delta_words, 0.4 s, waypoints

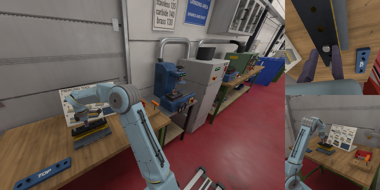R -355 455 445, -2 100 3, 56 3 -83, 30. Base. Camera 585, 0 48 88, 100 0 0

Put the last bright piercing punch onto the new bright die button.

R right 151 down 12 away 3 tipaway 0
